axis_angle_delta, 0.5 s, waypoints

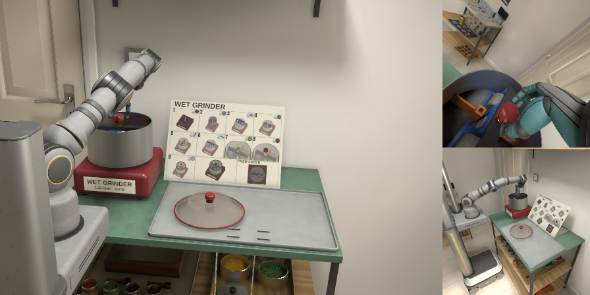R 590 -4 1050, 0 0 -100, 12 99 0, 43, tips 12 11 105, 20 67 105, 5 67 106. Base. Camera -795 -447 1506, 93 6 -37, 8 -100 4

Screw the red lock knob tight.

position: -0.2 -0.1 -0.1; rotation: 0.04 0.17 0.98 2.0; gripper: 4.1; thumb: 0.0 0.3 0.0; index: 0.0 -0.2 0.0; middle: 0.0 -0.3 0.0
base: 0.0 0.0 0.0
